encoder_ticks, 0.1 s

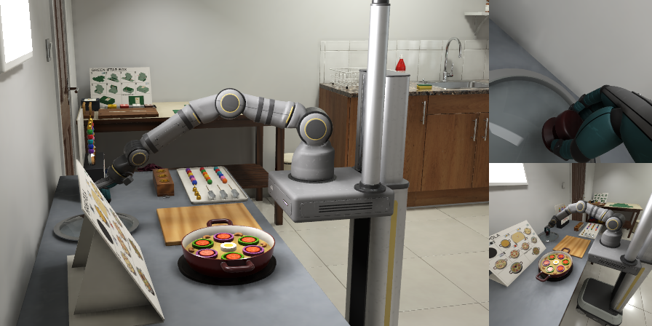R joints 13 68 12 56 -35 16 27, 712 -71 853, 9 -2 -100, 98 -17 10, 27, tips 13 21 104, 17 64 105, 4 58 105. Torso joints 582. Base. Camera 639 1662 1424, -21 -95 -24, -98 21 0
2198,2821,2188,2687,1653,2230,2353,27,13,21,104,17,64,105,4,58,105,582,0,0,2048

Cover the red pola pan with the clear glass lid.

2199,2811,2190,2693,1654,2233,2351,10,13,31,102,17,56,104,4,51,104,582,0,0,2048
